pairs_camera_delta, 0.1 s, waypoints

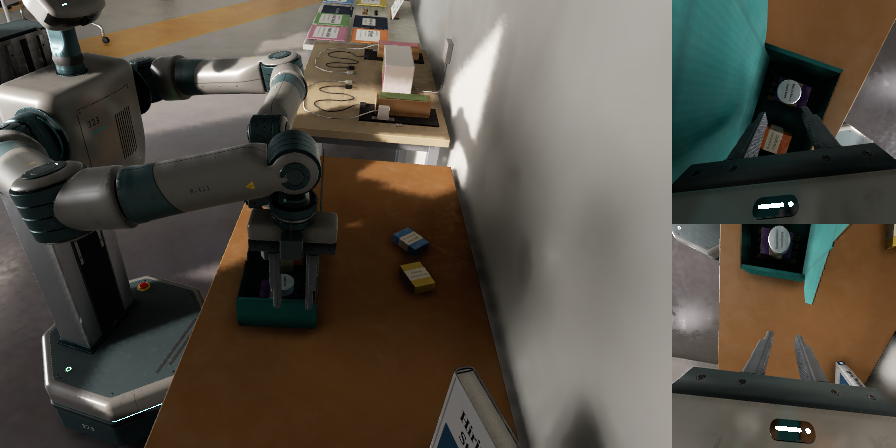R -71 125 798, -5 80 59, 100 5 2, 40. L -120 54 1048, 4 90 42, -89 23 -39, 65. Base. Camera 787, 5 -81 -59

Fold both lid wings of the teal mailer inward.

R: position x=+15 y=-4 z=+16 rotation rx=-0.4 ry=-0.4 rz=-0.3 | L: position x=-8 y=-107 z=+95 rotation rx=-0.9 ry=+8.6 rz=+6.8 grip=-22 | base forward=+0 left=+0 turn_left=+0.0
